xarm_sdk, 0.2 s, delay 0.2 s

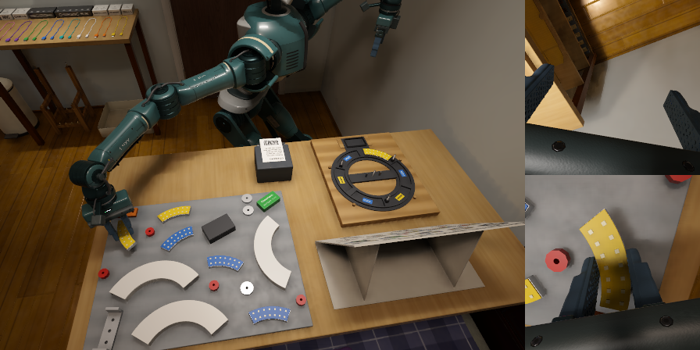R -45 -827 55, 19 -12 -97, -54 -84 0, 29. L 389 150 266, 0 0 -100, 0 100 0, 110. Base. Camera 481 -1032 792, -28 59 -76, 90 44 1
right.set_servo_cartesian([-45.4, -827.2, 54.8, 180.0, -12.9, -33.0])
right.set_gripper_position(223)
left.set_servo_cartesian([388.7, 150.2, 265.6, 180.0, 0.0, -179.9])
left.set_gripper_position(850)
base.move(0.0, 0.0, 0.0)

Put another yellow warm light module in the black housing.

right.set_servo_cartesian([4.5, -790.4, 99.3, 180.2, -12.9, -25.5])
right.set_gripper_position(0)
left.set_servo_cartesian([388.7, 150.4, 265.5, 180.0, 0.0, -179.9])
base.move(-0.1, 0.0, 0.0)
